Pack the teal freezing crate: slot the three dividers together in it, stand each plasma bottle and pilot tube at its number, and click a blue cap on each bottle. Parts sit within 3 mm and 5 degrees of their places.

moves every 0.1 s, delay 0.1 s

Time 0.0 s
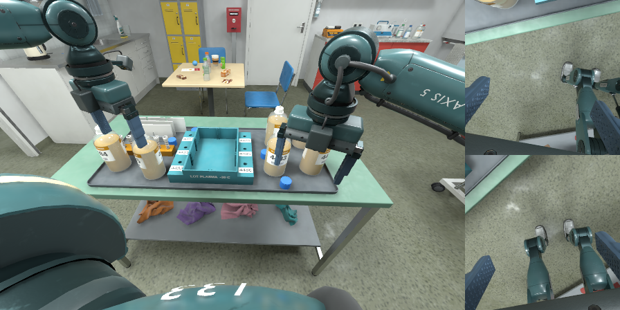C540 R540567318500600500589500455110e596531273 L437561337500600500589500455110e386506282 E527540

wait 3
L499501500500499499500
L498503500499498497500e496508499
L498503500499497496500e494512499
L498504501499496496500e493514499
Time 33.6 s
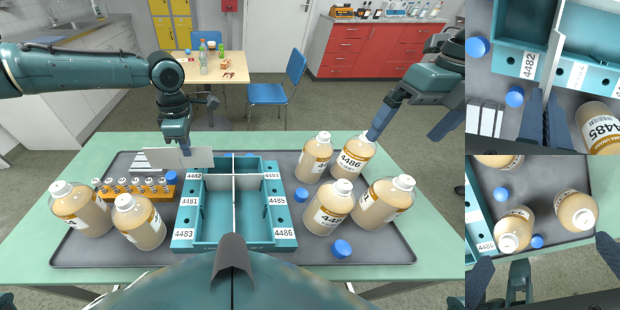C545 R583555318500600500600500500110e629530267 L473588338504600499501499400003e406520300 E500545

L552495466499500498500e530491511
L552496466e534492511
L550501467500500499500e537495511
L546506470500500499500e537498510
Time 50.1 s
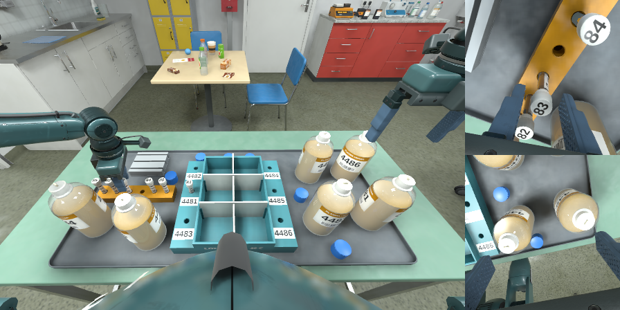C545 R583556318500600500600500500110e629530267 L417615332487599495527499404038e381531281 E500545

hold
hold
hold
L500500500500500500495
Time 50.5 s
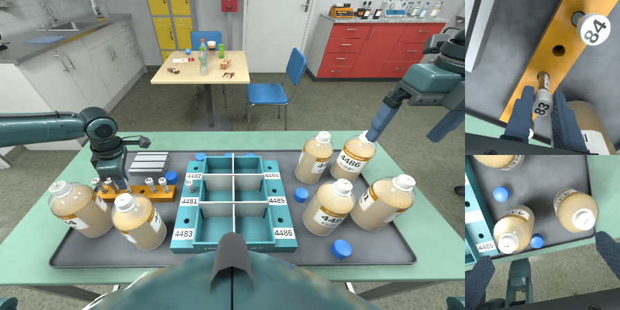C545 R583556318500600500600500500110e629530267 L417615332487599495527499404020e381531281 E500545

hold
L500495500
L500486500
L501475500
L502465499
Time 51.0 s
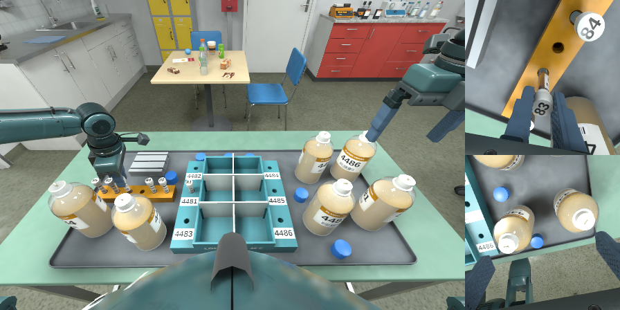C545 R583556318500600500600500500110e629530267 L417611332487599495527499404020e381530280 E500545

L508458496e499483494
L520453490e502480497
L533458483e506481502
L544470477e511483509
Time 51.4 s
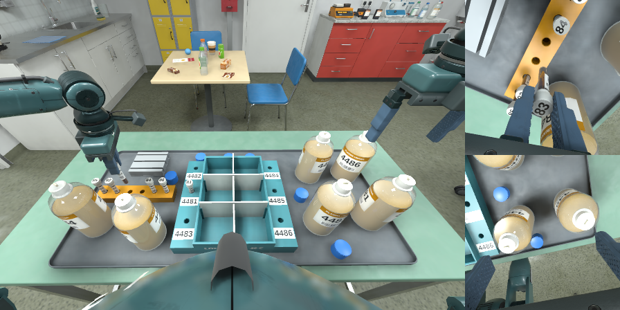C545 R583556318500600500600500500110e629530267 L424593330488599496527499404020e380523278 E500545

L551483474e515487515
L553493473e520488520
L554500472e526489524
L555506472e530491527
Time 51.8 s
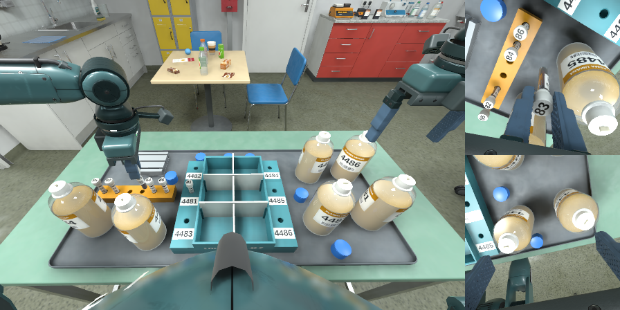C545 R583556318500600500600500500110e629530267 L446586318487599495527499404020e387517284 E500545

L551515474e534496529
L545526477
L533531484
L517529492
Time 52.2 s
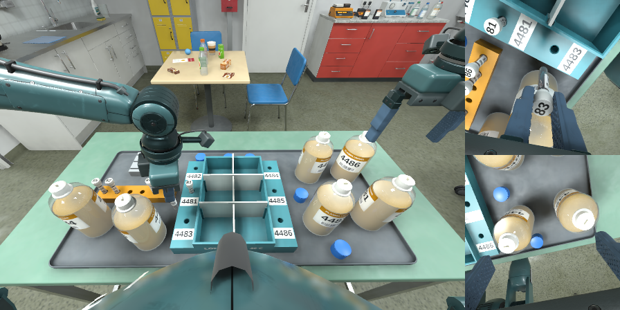C545 R583556318500600500600500500110e629530267 L466594307487599495527498404020e401515296 E500545

L505520497
hold
hold
L501500501
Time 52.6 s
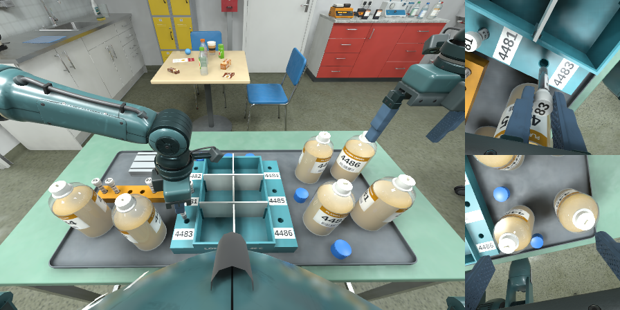C545 R583556318500600500600500500110e629530267 L469601306488599494528498404020e406519300 E500545

hold
L500502500
L500506500
L500510501
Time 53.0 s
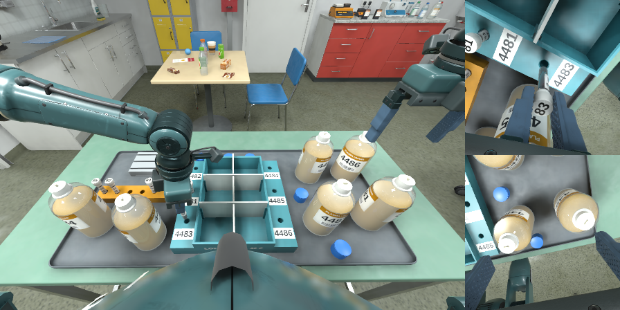C545 R583556318500600500600500500110e629530267 L469601306488599494528498404020e406520301 E500545

L500513501
L500518500
L500523500e505510505
L500523500e506509505
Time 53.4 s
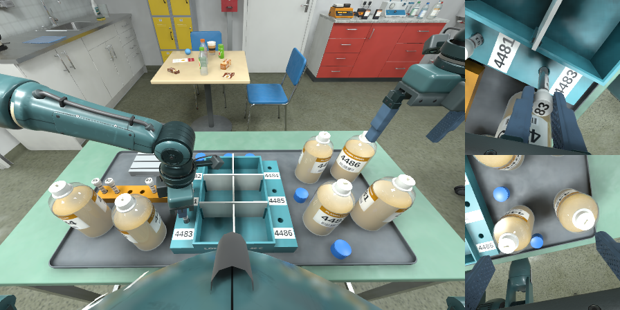C545 R583556318500600500600500500110e629530267 L469608306487599494528498404020e407523302 E500545

L500517500
L500509500
hold
hold
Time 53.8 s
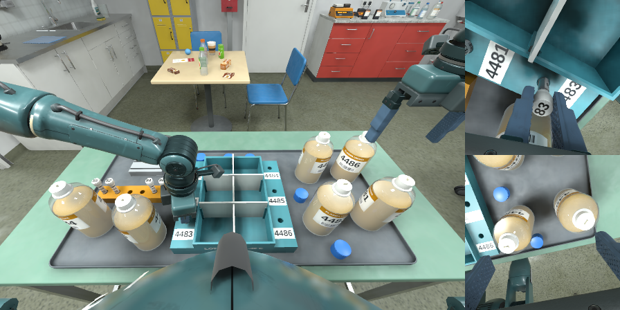C545 R583556318500600500600500500110e629530267 L469614306487599494528498404020e409526304 E500545

L500501500500500500518
hold
hold
hold
hold
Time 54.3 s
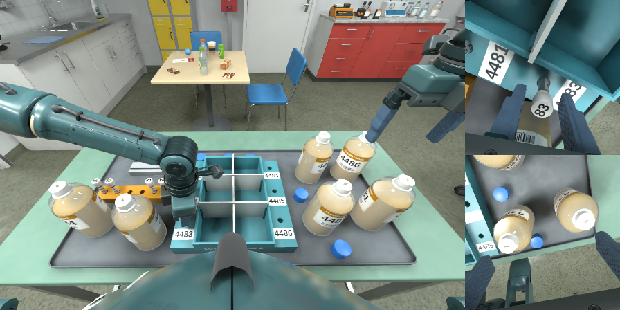C545 R583556318500600500600500500110e629530267 L469615306487599494528498404038e409527304 E500545

hold
L500495500
L500488500
L499480501
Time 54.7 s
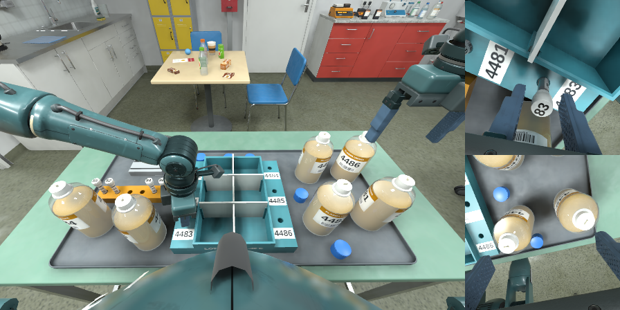C545 R583556318500600500600500500110e629530267 L469614306487599494528498404038e409526303 E500545

L497475503
L492475510501500499500
L483480522501500497500
L475485532501500495500
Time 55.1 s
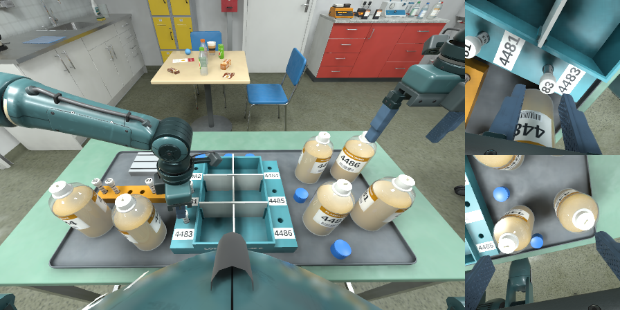C545 R583556318500600500600500500110e629530267 L467604308488599495528499404038e405521300 E500545

L469490538502500494500
L468496540502500494500e477504482
L470501538502500494500e483505486
L477505531502500496500
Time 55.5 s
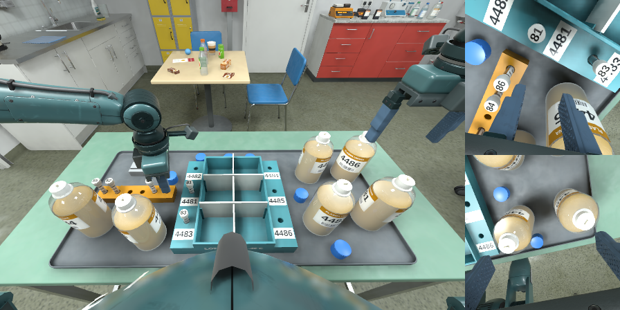C545 R583556318500600500600500500110e629530267 L455599324497600497528498404038e393522292 E500545

L485510519501500498500
L493510509
hold
hold
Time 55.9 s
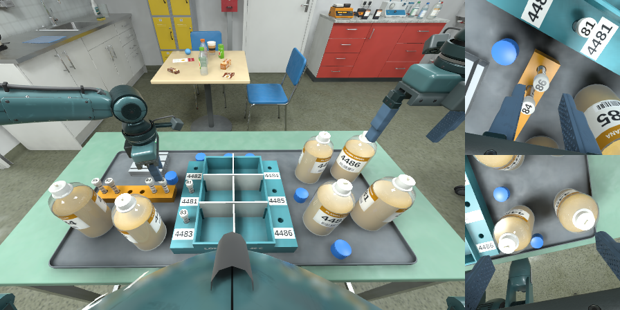C545 R583556318500600500600500500110e629530267 L448603333501600499528499404038e390525290 E500545

hold
L500506500
L499513501
L499520500
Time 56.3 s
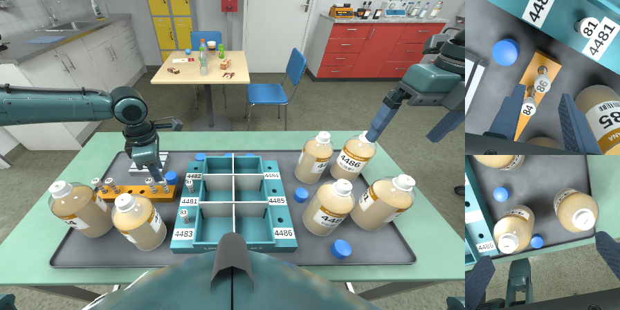C545 R583556318500600500600500500110e629530267 L448604333501600499528499404038e390525290 E500545

L500524500
L500521500
L500516500
L500508500
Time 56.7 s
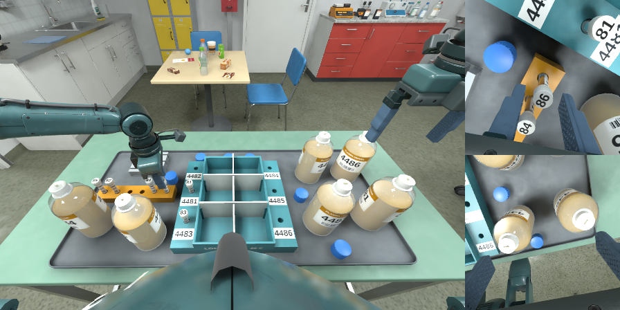C545 R583556318500600500600500500110e629530267 L447613333501600499528499404038e391530292 E500545

L500502500
hold
L500500500
L500500500500500500479
hold
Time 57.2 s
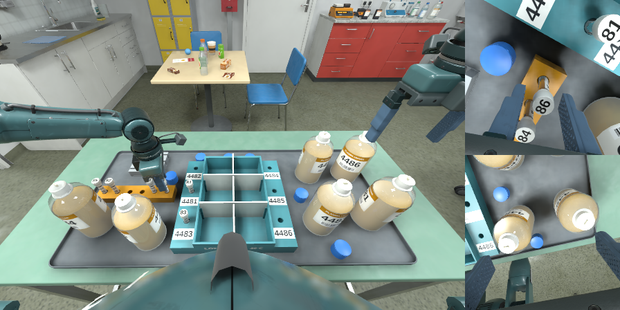C545 R583556318500600500600500500110e629530267 L447615333501600499528499404038e391531292 E500545

hold
hold
L500498500
L500491500
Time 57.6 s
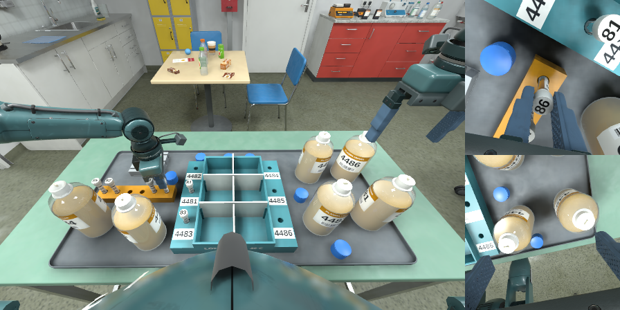C545 R583556318500600500600500500110e629530267 L447615333501600499528499404020e391531292 E500545

L500482500500500500495
L501473500e499484496
L503466499
L512458496
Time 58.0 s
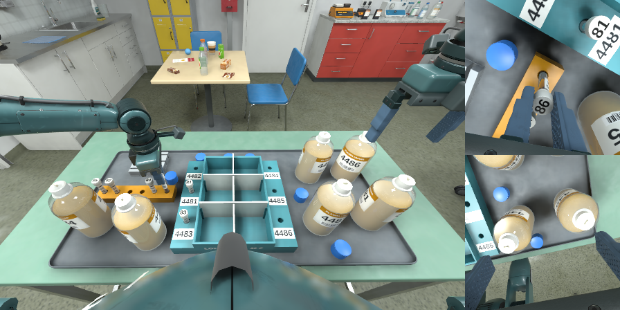C545 R583556318500600500600500500110e629530267 L448608333501600499528499404020e391527291 E500545

L522454493
L536462489
L547473486e527481516
L553485484e534484520
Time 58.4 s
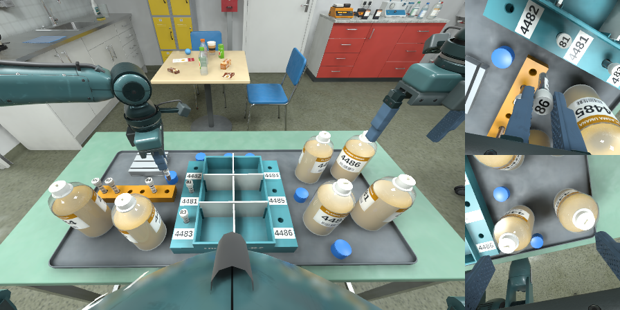C545 R583555318500600500600500500110e629530267 L457590331501600499528499404020e394519292 E500545

L555493484e538489521
L556499483e542492521
L556500483e544493519
L556500483
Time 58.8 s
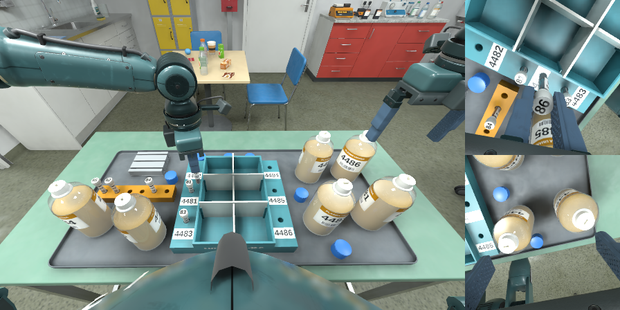C545 R583555318500600500600500500110e629530267 L481585323500600499528499404020e411513301 E500545

L556500483
L556500483
L556501483e552499507
L555505483e553501503
